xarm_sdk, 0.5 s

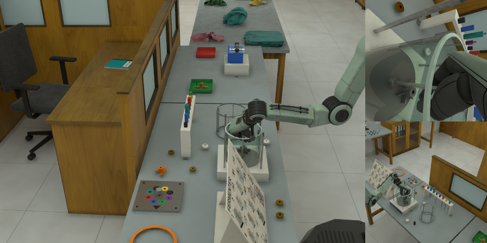R 583 12 128, -36 -45 -82, 90 -40 -17, 0, tips 19 43 149, 22 62 150, 8 52 90, -14 48 80. Base. Camera 627 1683 1151, 12 -86 -49, -99 -13 -3
arm.set_servo_cartesian([582.8, 11.5, 128.1, -168.2, 33.4, 72.4])
arm.set_gripper_position(0)
arm.move_thumb(19.4, 43.5, 148.8)
arm.move_index(22.5, 61.6, 150.0)
arm.move_middle(8.0, 52.0, 89.6)
arm.move_ring(-13.6, 48.4, 79.7)
base.move(0.0, 0.0, 0.0)

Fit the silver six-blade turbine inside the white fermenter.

arm.set_servo_cartesian([585.8, 9.8, 113.7, -165.9, 34.6, 80.3])
arm.set_gripper_position(4)
arm.move_thumb(20.3, 50.5, 147.2)
arm.move_index(23.3, 57.8, 149.3)
arm.move_middle(8.0, 52.0, 87.6)
arm.move_ring(-13.7, 48.4, 77.7)
base.move(-0.1, 0.0, 0.0)
